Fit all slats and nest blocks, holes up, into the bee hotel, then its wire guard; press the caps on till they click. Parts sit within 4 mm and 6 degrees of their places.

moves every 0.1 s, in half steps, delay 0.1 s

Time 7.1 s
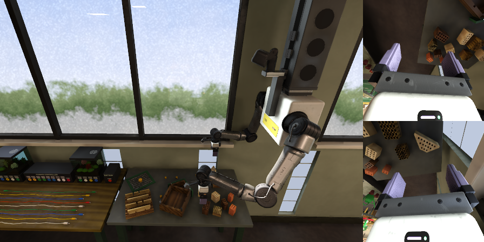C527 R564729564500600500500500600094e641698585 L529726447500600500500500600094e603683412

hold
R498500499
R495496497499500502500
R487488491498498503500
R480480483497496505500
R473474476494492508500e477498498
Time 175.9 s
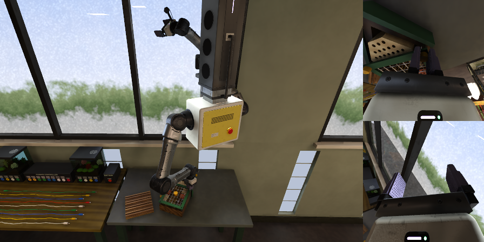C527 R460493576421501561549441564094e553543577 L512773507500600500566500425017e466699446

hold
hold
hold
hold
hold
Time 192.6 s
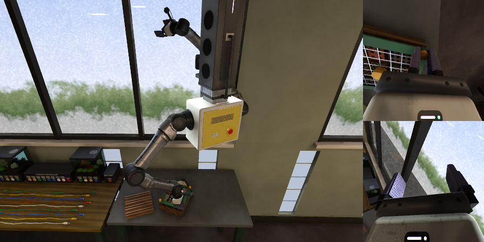C527 R460493576421501561549441564094e553544577 L496772463522597494474500403017e431673436

hold
hold
L500496500500500500511
hold
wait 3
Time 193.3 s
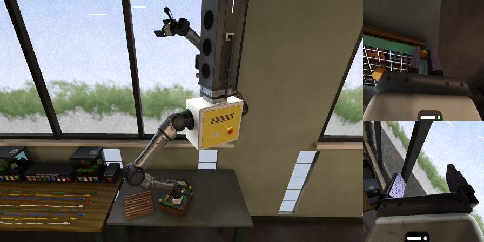C527 R460493576421501561549441564094e553543577 L496772463522597494474500403022e432673436

hold
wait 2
L497486500
L499468504499498502500
L504452518498490503500
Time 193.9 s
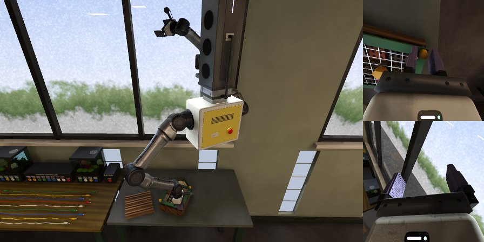C527 R460493576421501561549441564094e553543577 L496771463522597494474500403028e431672436

L512446535497480505500
L514454549497470508500
L515470558496466509500
L517484562496466509500
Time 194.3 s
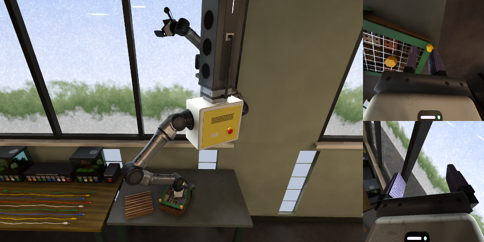C527 R460493576421501561549441564094e553543577 L498760471518598495490497401028e432672435

L519492563497466510500
L517494562497464510500
L517498562499464509500
L516500563499464509500
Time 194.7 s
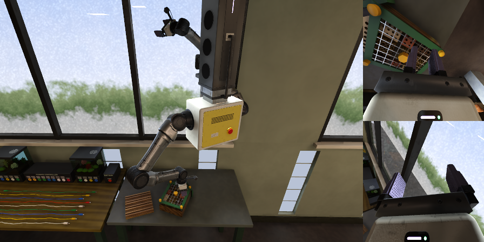C527 R460493576421501561549441564094e553543577 L501758482513599496513494401028e438679436

L517502562499464509500
L517504562500464510500
L516506560500464510500
L517508562501464508500
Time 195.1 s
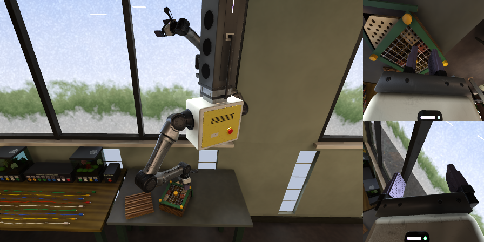C527 R460493576421501561549441564094e553543577 L504758495507600498539495408028e448688439

L517512562501466508500
L513522554500470507500
L510528544501474506500
L506530526502484504500
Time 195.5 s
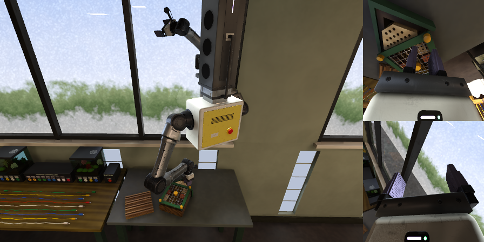C527 R460493576421502561549441564094e553543577 L508761508502600499560498420028e460697444

L503526510
L500516500
hold
hold
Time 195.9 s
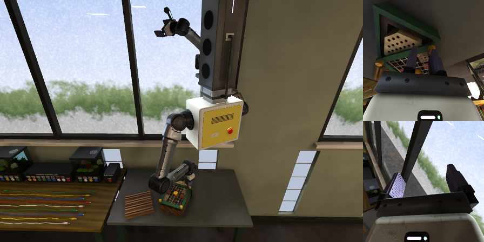C527 R460493576421501561549441564094e553543577 L508766511500600500566500425028e464699446

hold
L500508500
L500516500
L500522500
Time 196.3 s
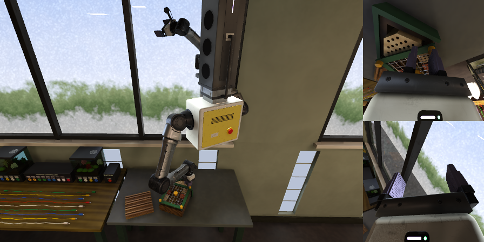C527 R460493576421501561549441564094e553543577 L508767511500600500566500425028e464699446

L501524498
L501524498
L501528498
L500530500
